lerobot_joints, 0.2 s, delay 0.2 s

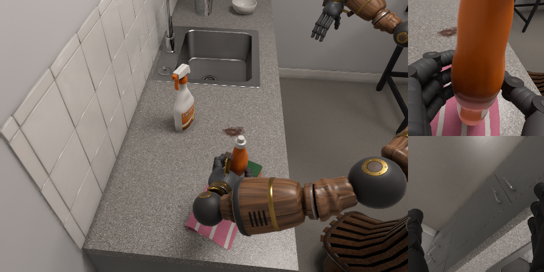R joints 53 0 61 0 -114 -90, 700 -236 166, 0 0 -100, 0 100 0, 126, tips 0 -75 145, 23 74 147, 0 74 147, -23 74 147. L joints -18 76 51 153 -92 -27, 386 630 154, 42 -80 -43, -89 -46 0, 43, tips 0 32 145, 23 -29 146, 0 -29 147, -23 -27 147. Torso joints 878. Camera 8 1060 878, 54 -44 -72, -63 -78 0
{"right_j1.pos": 52.9, "right_j2.pos": 0.0, "right_j3.pos": 61.3, "right_j4.pos": 0.0, "right_j5.pos": -114.2, "right_j6.pos": -90.0, "right_grip.pos": 100, "right_thumb_x.pos": 0.0, "right_thumb_y.pos": -75.3, "right_thumb_z.pos": 145.1, "right_index_x.pos": 23.0, "right_index_y.pos": 73.6, "right_index_z.pos": 146.7, "right_middle_x.pos": 0.0, "right_middle_y.pos": 73.6, "right_middle_z.pos": 146.7, "right_ring_x.pos": -23.0, "right_ring_y.pos": 73.6, "right_ring_z.pos": 146.7, "left_j1.pos": -18.5, "left_j2.pos": 75.9, "left_j3.pos": 51.2, "left_j4.pos": 152.7, "left_j5.pos": -91.7, "left_j6.pos": -26.7, "left_grip.pos": 34, "left_thumb_x.pos": 0.0, "left_thumb_y.pos": 31.9, "left_thumb_z.pos": 144.9, "left_index_x.pos": 23.0, "left_index_y.pos": -28.7, "left_index_z.pos": 146.4, "left_middle_x.pos": 0.0, "left_middle_y.pos": -29.2, "left_middle_z.pos": 146.9, "left_ring_x.pos": -23.0, "left_ring_y.pos": -27.0, "left_ring_z.pos": 146.8, "t1.pos": 877.6}

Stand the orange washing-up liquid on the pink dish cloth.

{"right_j1.pos": 52.7, "right_j2.pos": 0.1, "right_j3.pos": 61.5, "right_j4.pos": 0.1, "right_j5.pos": -114.2, "right_j6.pos": -90.0, "right_grip.pos": 100, "right_thumb_x.pos": 0.0, "right_thumb_y.pos": -75.3, "right_thumb_z.pos": 145.1, "right_index_x.pos": 23.0, "right_index_y.pos": 73.6, "right_index_z.pos": 146.8, "right_middle_x.pos": 0.0, "right_middle_y.pos": 73.6, "right_middle_z.pos": 146.8, "right_ring_x.pos": -23.0, "right_ring_y.pos": 73.6, "right_ring_z.pos": 146.8, "left_j1.pos": -7.8, "left_j2.pos": 69.3, "left_j3.pos": 37.7, "left_j4.pos": 143.6, "left_j5.pos": -95.7, "left_j6.pos": -26.7, "left_grip.pos": 23, "left_thumb_x.pos": 0.0, "left_thumb_y.pos": 15.4, "left_thumb_z.pos": 141.0, "left_index_x.pos": 23.0, "left_index_y.pos": -19.9, "left_index_z.pos": 144.5, "left_middle_x.pos": 0.0, "left_middle_y.pos": -19.2, "left_middle_z.pos": 144.9, "left_ring_x.pos": -23.0, "left_ring_y.pos": -18.0, "left_ring_z.pos": 144.8, "t1.pos": 877.8}
